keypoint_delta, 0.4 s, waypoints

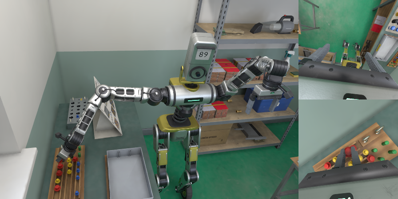R -430 994 853, -55 83 9, 18 1 98, 19. L 537 564 809, 0 100 0, -98 0 -21, 110. Base. Camera 1109, 4 56 83, 100 -7 0

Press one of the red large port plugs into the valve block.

R467481634514500562519499521 L500500500 B500500500
